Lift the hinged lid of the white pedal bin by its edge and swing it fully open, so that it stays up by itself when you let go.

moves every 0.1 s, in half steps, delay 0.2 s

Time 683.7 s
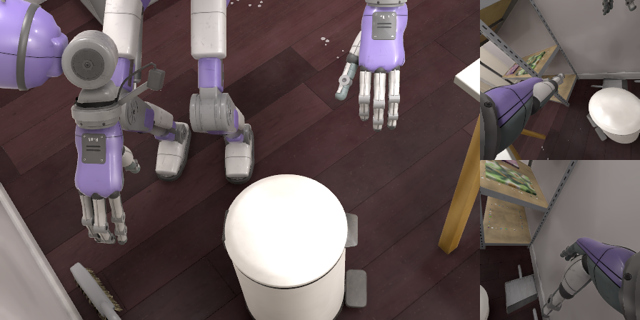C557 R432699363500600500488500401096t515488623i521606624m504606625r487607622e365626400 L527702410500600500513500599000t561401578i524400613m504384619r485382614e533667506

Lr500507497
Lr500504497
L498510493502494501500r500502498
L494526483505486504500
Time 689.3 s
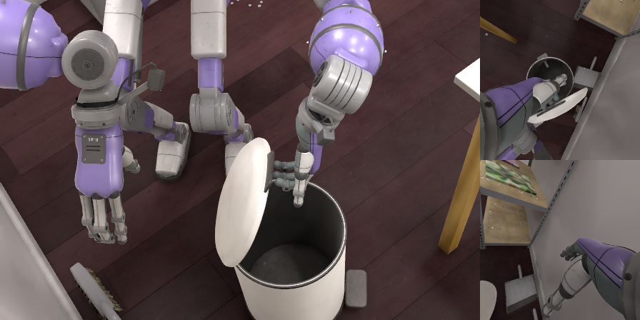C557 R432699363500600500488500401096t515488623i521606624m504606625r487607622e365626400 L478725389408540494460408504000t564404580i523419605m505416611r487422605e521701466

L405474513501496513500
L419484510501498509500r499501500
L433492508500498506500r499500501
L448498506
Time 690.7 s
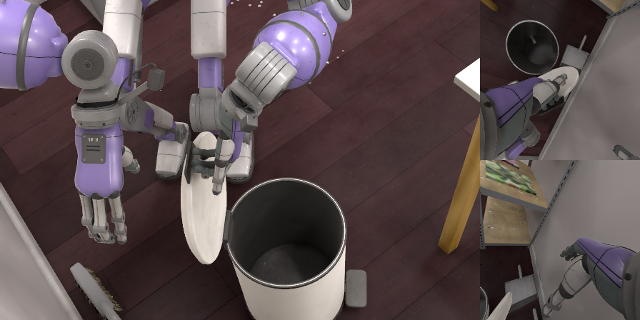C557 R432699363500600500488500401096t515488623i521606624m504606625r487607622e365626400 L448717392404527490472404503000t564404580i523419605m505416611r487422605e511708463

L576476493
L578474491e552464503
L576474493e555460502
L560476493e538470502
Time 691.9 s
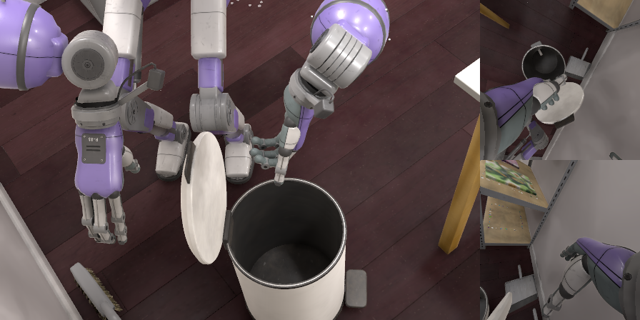C557 R432699363500600500488500401096t515488623i521606624m504606625r487607622e365626400 L474709389404528490472404503000t564404580i523419605m505416611r487422605e526697465

hold
hold
hold
hold
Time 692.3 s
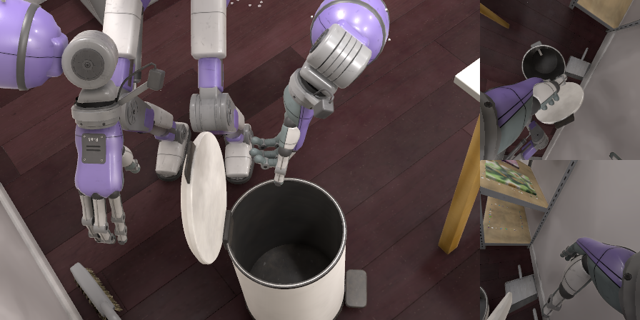C557 R432699363500600500488500401096t515488623i521606624m504606625r487607622e365626400 L474709389404528490472404503000t564404580i523419605m505416611r487422605e526697465

done
